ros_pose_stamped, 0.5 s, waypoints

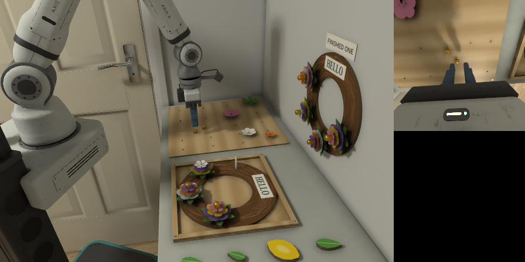R 319 -337 50, -1 -1 -100, -91 -41 1, 21. Base. Camera -473 -663 499, 81 33 -50, 33 -94 -8
pose: {position: {x: 0.3186, y: -0.3374, z: 0.0498}, orientation: {x: 0.841, y: -0.542, z: -0.001, w: 0.006}}
gripper: {position: 0.0210}
base: {forward: 0.0000, left: 0.0000, turn_left: 0.000}

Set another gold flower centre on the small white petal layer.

pose: {position: {x: 0.3251, y: -0.3353, z: 0.0388}, orientation: {x: 0.841, y: -0.541, z: 0.001, w: 0.004}}
base: {forward: 0.0002, left: 0.0000, turn_left: 0.000}
